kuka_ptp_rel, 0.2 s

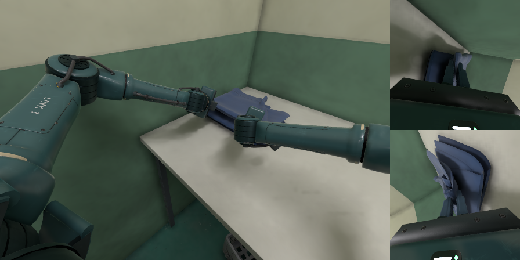R joints 94 -1 -111 76 -148 67 20, 642 67 865, 89 2 -45, -45 16 -88, 9. L joints 102 39 -122 85 27 -39 -7, 708 250 872, 89 4 -45, 45 -17 88, 8. Torso joints 264. Base. Head 26 37. Camera 108 38 1206, 72 35 -60, 43 -90 0

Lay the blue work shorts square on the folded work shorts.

R: PTP_REL {A1 -0.09, A2 0.24, A3 -0.12, A4 1.31, A5 -0.41, A6 1.05, A7 0.90}
R: GRIP(5.8)
L: PTP_REL {A1 -0.12, A2 0.60, A3 0.10, A4 0.94, A5 -0.81, A6 0.22, A7 0.14}
L: GRIP(5.5)
